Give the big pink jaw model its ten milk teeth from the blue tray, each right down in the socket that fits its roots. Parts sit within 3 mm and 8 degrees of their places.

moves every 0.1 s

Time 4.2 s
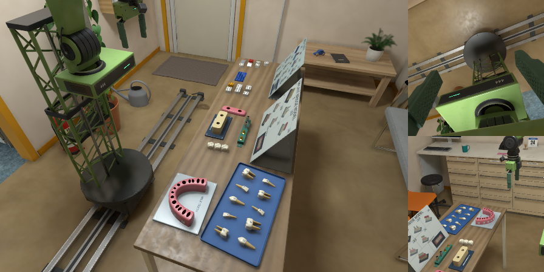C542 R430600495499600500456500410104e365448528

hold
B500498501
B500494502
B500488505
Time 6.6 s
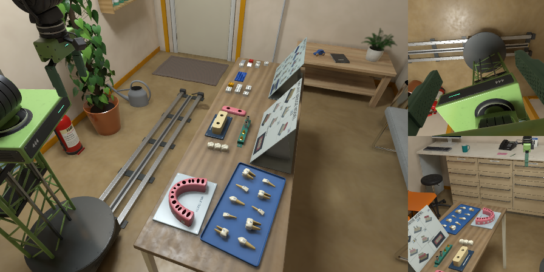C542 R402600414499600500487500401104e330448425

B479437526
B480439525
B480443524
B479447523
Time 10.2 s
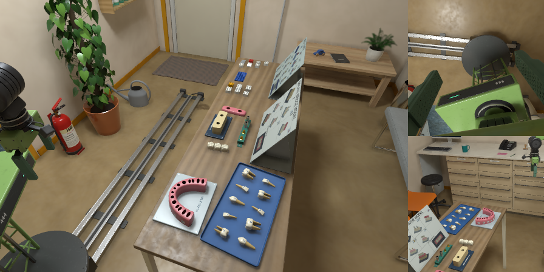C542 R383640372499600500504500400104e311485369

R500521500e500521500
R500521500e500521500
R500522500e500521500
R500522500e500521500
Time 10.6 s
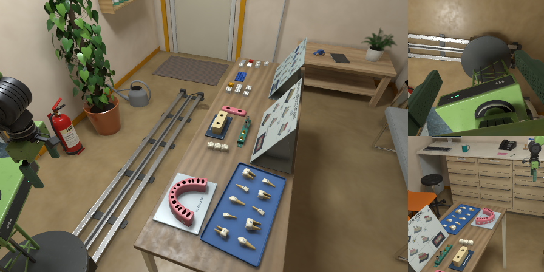C542 R383650372499600500504500400104e312494369

R500520500e499521500
R500520500e498521500
R500521500e498521500
R500521500e500522500
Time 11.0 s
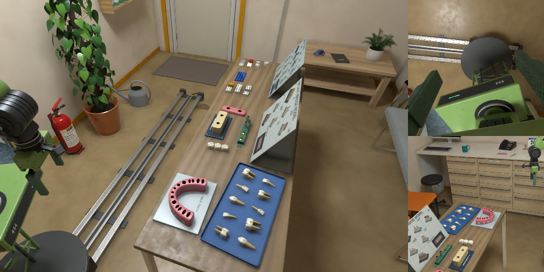C542 R383657372499600500504500400104e311503369

R500521500e500521500
R500521500e500521500
R500520500e498521500
R500517500e495521500
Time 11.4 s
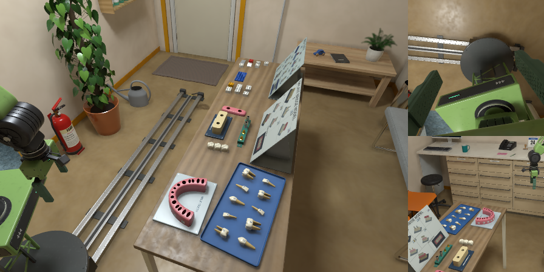C542 R383667372499600500504500400104e311512369

R500513500e493518500
R500508500e496512500
R500504500e499505500
hold
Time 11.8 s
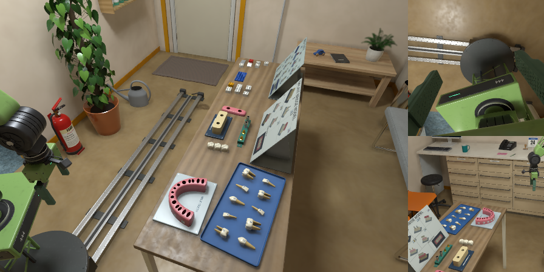C542 R383670372499600500504500400104e309518369

hold
hold
R509504504499494501460
R520507507497488502460
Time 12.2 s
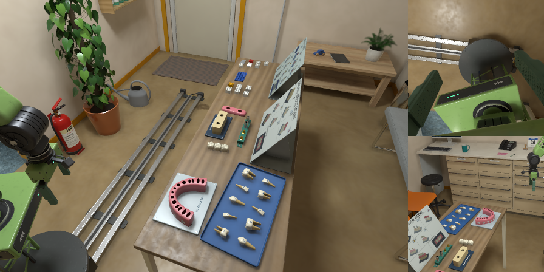C542 R385671373499600499510499400100e311518370

R534511512495481503460
R542513515494476503460
R552517518493472503471
R558518520493470503500
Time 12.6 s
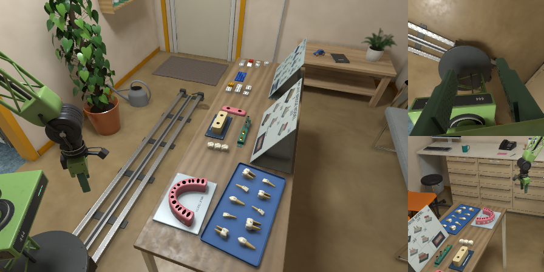C542 R401676378496599490540492409053e334521374

R560518521492469503500
R561518521492470502500
R561518521492471501500
R562518521492472500500
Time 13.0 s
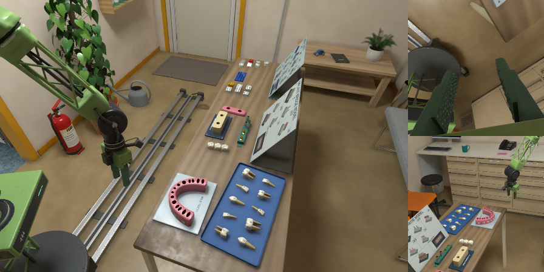C542 R430684388500597475579485440052e360529385

R563518521492472500500
R563518521492473500500
R563518522491474500500
R563517522491474500500
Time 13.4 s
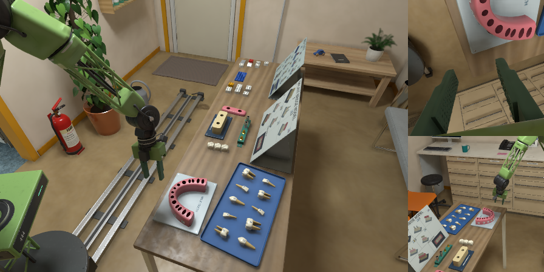C542 R453691397509594467594481473052e380540396

R563517522491474499500
R563517521490475499500
R564517522490476499500
R564517522490476498500
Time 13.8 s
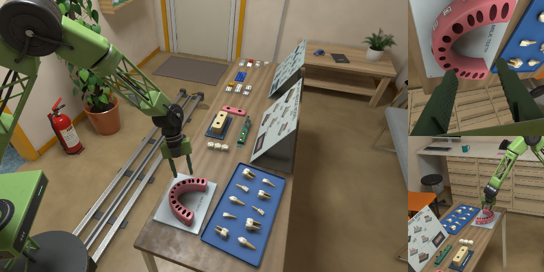C542 R483700408524588459597481516052e397553406

R564516522489477498500
R564515522488477498500
R564516523488478498500
R564515523488478497500
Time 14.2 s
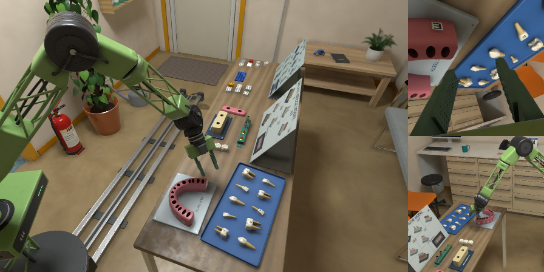C542 R510707418539580455586485549052e412568415

R565516523488479497500
R564516522487480497500
R561515522487481497500
R557513521488482496500
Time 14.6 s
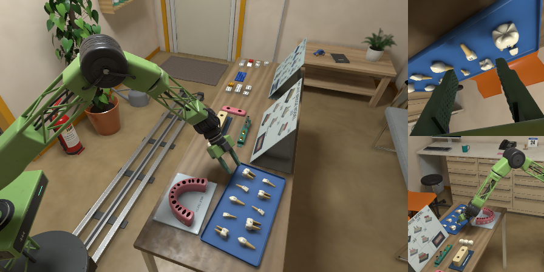C542 R533713427553572455570494571052e425585423

R548510517490485496500
R536507512492489497500
R519503506496494498500
R507500502
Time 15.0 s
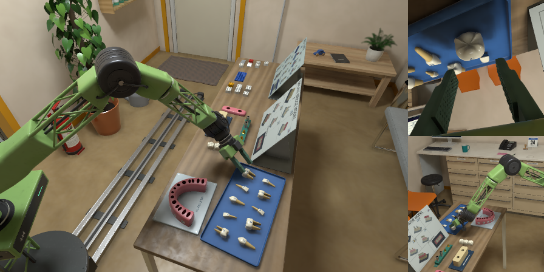C542 R549717433562565456558501582052e432596427

R501498499
hold
hold
hold
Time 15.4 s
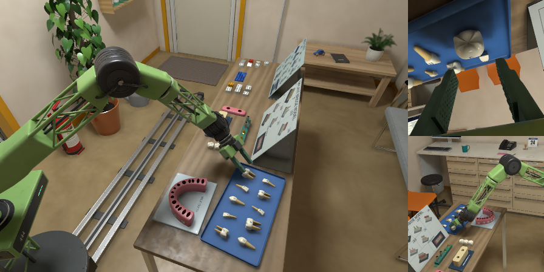C542 R549716433563565456557500582052e432596427

R499506500499503500500
R498513499499505499500
R499518500
R501516498
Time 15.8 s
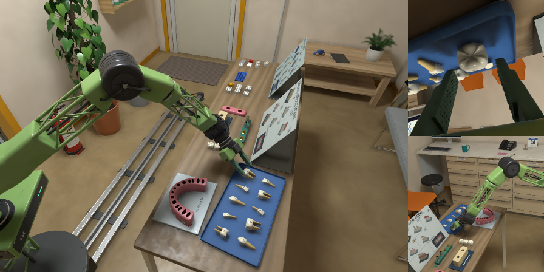C542 R548721432561564453561500579052e434600428

R502517498
R503518498
R502511498
hold
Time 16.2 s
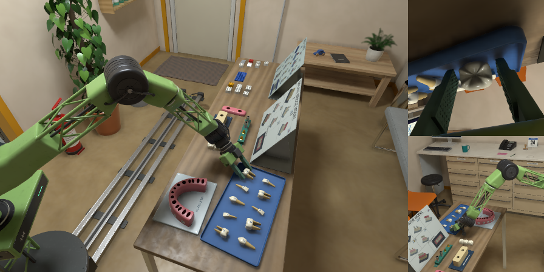C542 R549727432561564453561500579052e436604429

hold
R500501500500500500460
R500501500500500500460
R500500500500500500460
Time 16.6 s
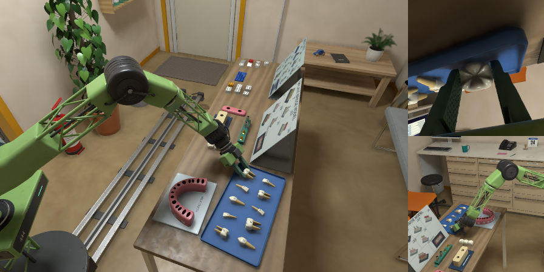C542 R549727431561564453561500579039e437604429

R500500500500500500461
R500500500
hold
hold
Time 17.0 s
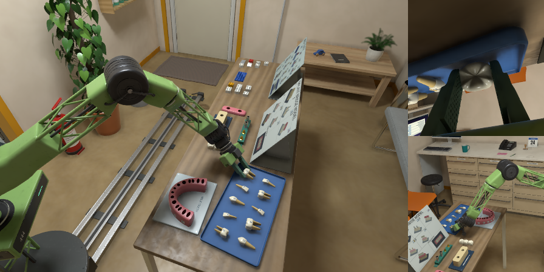C542 R549727431561564453561500579037e437604429

hold
R498490499502501499500
R495481496504501498500
R487477489511502498500
R479482482518503499500
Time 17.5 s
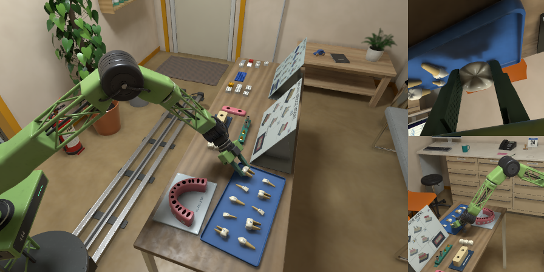C542 R547722430562566457562493578037e433597425

R471484476523505499500
R467485473527507500500
R465486471529509501500
R465486471529511502500
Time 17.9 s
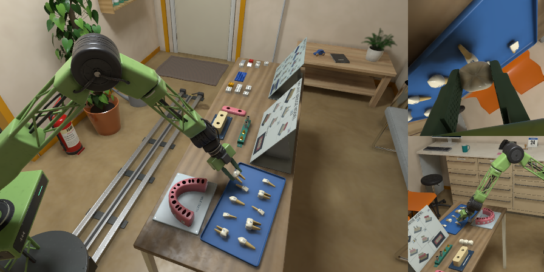C542 R536716420560576475568468567037e424578409

R468488475527511503500
R471490477524510503500
R471490476524511503500
R466490473527513506500
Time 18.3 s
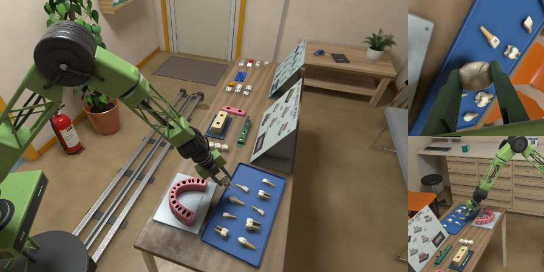C542 R521710408555584498578449535037e416566394

R463491471529514508500
R464492472527514509500
R466494475525514509500
R464494474526515511500
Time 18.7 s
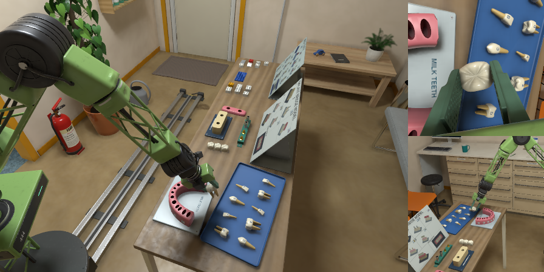C542 R507706397547586521588452498037e409557378

R462493470529517513500
R461494469530518516500
R462496470529518517500
R468502475525514516500
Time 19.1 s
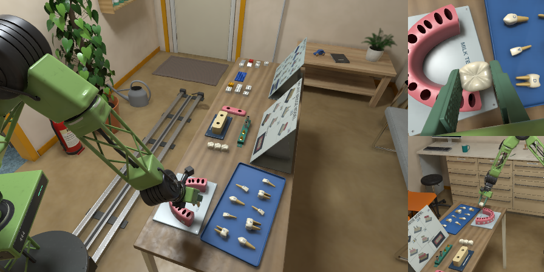C542 R491703385538581544589480460037e405554361

R476509481519510513500
R487510489511506509500
hold
R499501499501501501500
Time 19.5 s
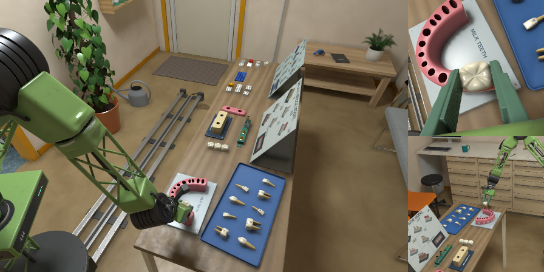C542 R484706379533577555586500449037e407556353

hold
hold
R500502501500499500500
R500505500
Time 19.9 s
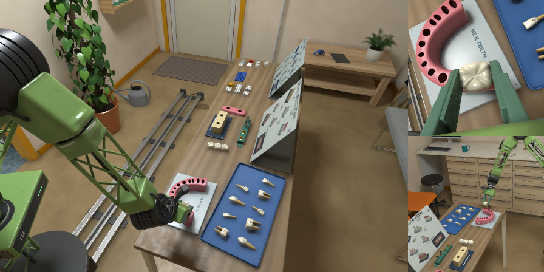C542 R484706379533577555586501449037e407557353

R500508500
R500509500
R500510500
R500511500
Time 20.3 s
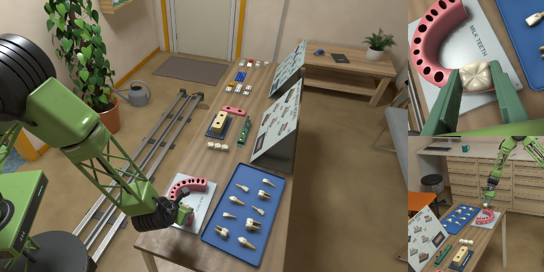C542 R484710379532577556586501449037e410559352

R500511500
R500512500
R500509500
R500506500499499501500
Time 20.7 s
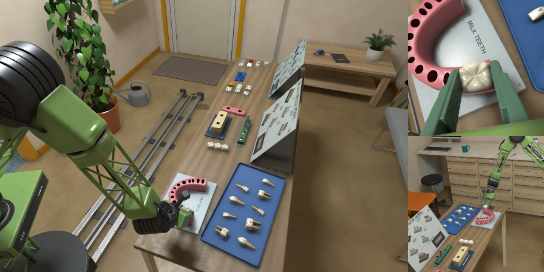C542 R484714380533576556586500449037e414562352

R499503499
R499502499
hold
hold
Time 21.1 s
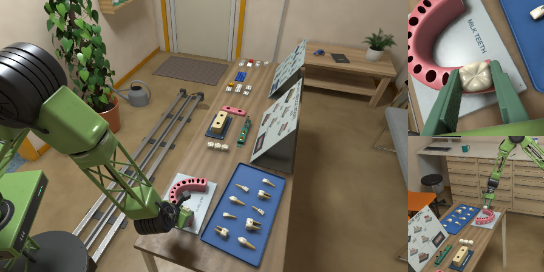C542 R485715380532577556586501450037e414562352

R499501499500500500510
hold
hold
hold
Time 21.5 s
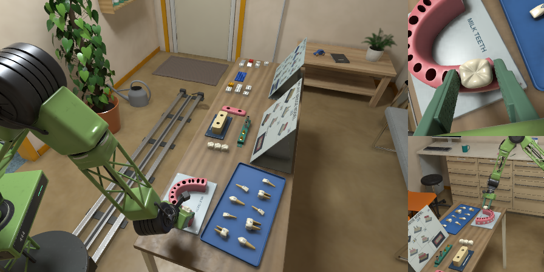C542 R484715379532577556586501450047e414562351

R501498500
R501488500499500498500
R503477500497499496500
R511470498490493490500
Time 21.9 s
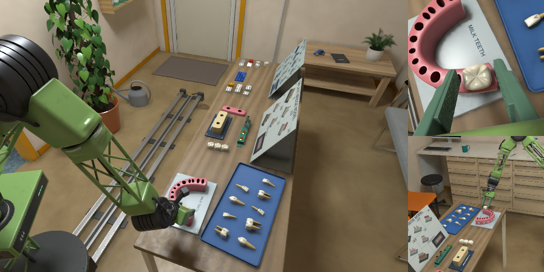C542 R485709379534577554587495451047e411559352

R522472496482485485500
R532484494474478483500
R540497493468473482500
R545507493464471483500
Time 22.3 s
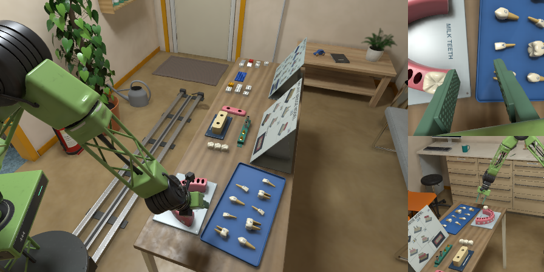C542 R500704377540585534591460493047e407555359

R545510492463470483505
R547513492463470484500
R548514492462470486500
R548516492461471487500
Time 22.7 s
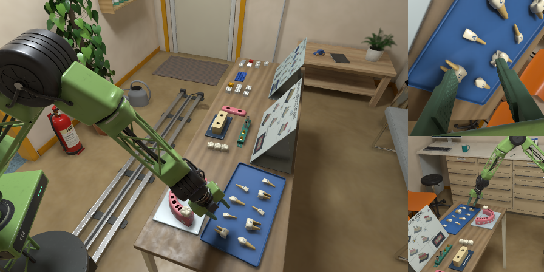C542 R519709373550586507570455555052e415562368

R548516492461471488500
R546515493463473489500
R544514494465476491500
R536512496470480493500
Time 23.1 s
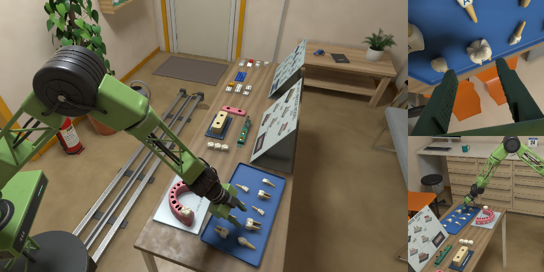C542 R536714371562578488540482590052e426573375

R527511497477485494500
R515505498487492496500
R506503500
hold
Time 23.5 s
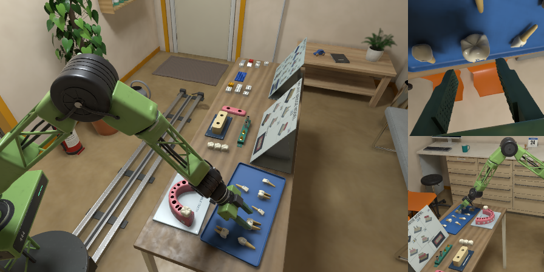C542 R544717370568571481526501597052e431579378

hold
hold
hold
R500502501500501500500
R501504503500502500500
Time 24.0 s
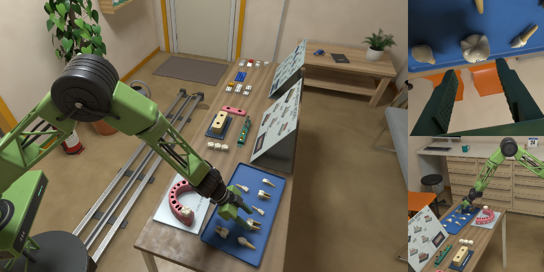C542 R544717370568571481527500596052e432580378

R502505503
R501506501501501500500
R502510500
R503515500
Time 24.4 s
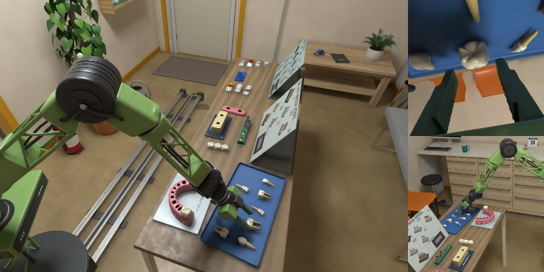C542 R544720371568571480529500596052e433582379

R503518499
R502517498
R502511499
hold
